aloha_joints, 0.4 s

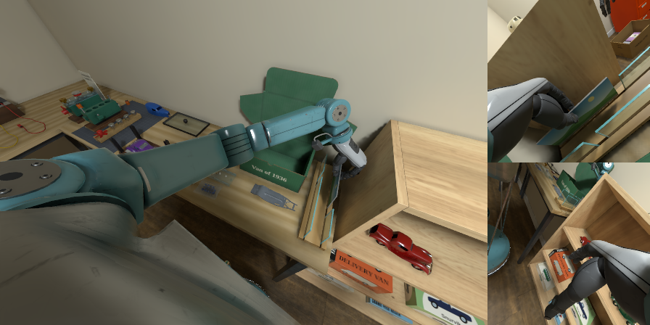R joints -43 27 60 127 89 -83 -59, 200 -440 861, 0 1 -100, 77 64 1, 96, tips 15 -12 123, 21 106 124, 4 106 125. L joints 72 2 -52 54 73 -74 -47, 577 -35 898, 0 -1 -100, -11 99 -1, 0, tips 15 -39 124, 21 -53 125, 4 -53 124. Torso joints 284. Base. Head 35 50. Camera 140 44 1335, 53 37 -77, 57 -82 0
[1.250, 0.036, -0.899, 0.945, 1.270, -1.283, -0.816, 0.00, 0.015, -0.039, 0.124, 0.021, -0.053, 0.125, 0.004, -0.053, 0.124, -0.753, 0.471, 1.044, 2.214, 1.555, -1.447, -1.026, 1.00, 0.015, -0.012, 0.123, 0.021, 0.106, 0.124, 0.004, 0.106, 0.125, 0.284, 0.000, 0.000, 0.000, 0.611, 0.874]

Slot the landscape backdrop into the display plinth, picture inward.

[1.224, 0.181, -0.908, 1.265, 1.294, -1.360, -0.631, 0.00, 0.016, -0.052, 0.120, 0.020, -0.046, 0.122, 0.004, -0.050, 0.122, -0.753, 0.471, 1.043, 2.213, 1.554, -1.447, -1.027, 1.00, 0.015, -0.012, 0.123, 0.021, 0.106, 0.124, 0.004, 0.106, 0.125, 0.284, 0.000, 0.000, 0.000, 0.609, 0.873]
